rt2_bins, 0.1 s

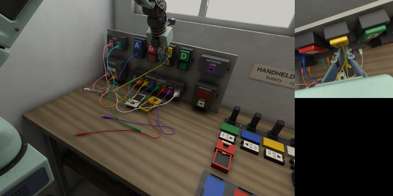R 746 -42 1034, 55 2 -84, 2 -100 -1, 11. Base. Camera -10 -394 1307, 75 42 -52, 53 -84 8

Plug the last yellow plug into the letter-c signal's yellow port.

0 130 128 128 128 128 128 255 128 128 128
